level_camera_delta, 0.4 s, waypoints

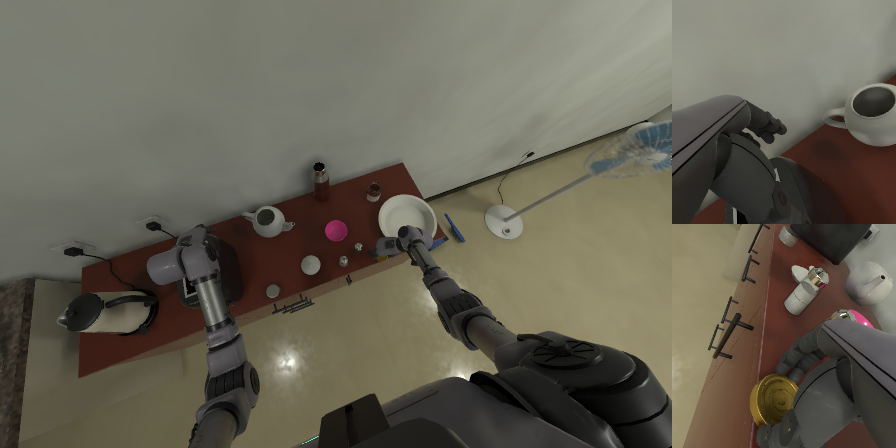R 204 985 231, 0 100 0, -100 0 0, 53, tips 15 11 124, 23 79 126, 5 80 125, -11 40 65, -27 38 59. L -414 727 203, 0 100 0, 35 0 -94, 96, tips 15 12 123, 26 -105 124, 5 -106 125, -16 -106 122, -40 -102 103. Base. Camera 1003, 0 93 36, 100 0 0

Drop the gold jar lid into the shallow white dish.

R504470504500508500484t501519498i499489498m500489498r500500496l500500497 L500500500 B500500500
